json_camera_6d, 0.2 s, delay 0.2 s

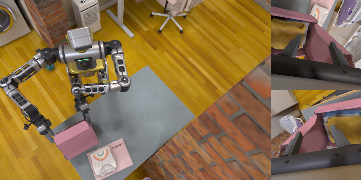R -499 286 1263, 39 81 45, -35 -32 88, 70. L -304 184 1328, 22 90 39, 51 23 -83, 70. Base. Camera 1546, 8 -42 -90
{"right": {"position": [-0.499, 0.286, 1.263], "rotation": [-0.851, 0.500, -0.160, -0.352, -0.317, 0.881], "gripper": 0.070}, "left": {"position": [-0.304, 0.184, 1.328], "rotation": [0.832, -0.378, 0.406, 0.510, 0.234, -0.827], "gripper": 0.070}, "base": [0.000, 0.000, 0.000]}

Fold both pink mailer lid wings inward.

{"right": {"position": [-0.514, 0.263, 1.272], "rotation": [-0.849, 0.503, -0.160, -0.352, -0.315, 0.881], "gripper": 0.070}, "left": {"position": [-0.319, 0.162, 1.337], "rotation": [0.833, -0.376, 0.405, 0.508, 0.233, -0.829], "gripper": 0.070}, "base": [0.000, 0.000, 0.000]}
